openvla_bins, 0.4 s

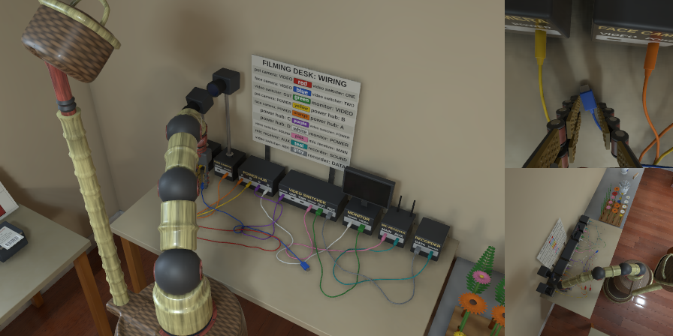R -213 63 2127, 1 78 62, 92 24 -31, 26. Base. Camera 2271, -1 -78 -63

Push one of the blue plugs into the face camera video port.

130 129 131 129 88 96 0 128 128 128
